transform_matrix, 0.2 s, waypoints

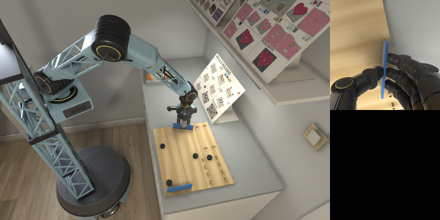R 594 -404 57, 5 6 -100, 65 75 8, 0, tips 0 -13 175, 30 10 178, 0 10 177, -30 9 178. Camera 50 -967 966, 41 57 -71, 82 -57 1
matrix: -0.756 0.652 0.053 0.594 0.654 0.754 0.059 -0.404 -0.002 0.080 -0.997 0.057; gripper: 0.000; thumb: 0.000 -0.013 0.175; index: 0.030 0.010 0.178; middle: 0.000 0.010 0.177; ring: -0.030 0.009 0.178

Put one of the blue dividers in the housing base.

matrix: -0.756 0.652 0.054 0.595 0.654 0.754 0.059 -0.401 -0.002 0.080 -0.997 0.072; thumb: 0.000 0.003 0.168; index: 0.030 0.001 0.174; middle: 0.000 0.001 0.174; ring: -0.030 -0.001 0.174
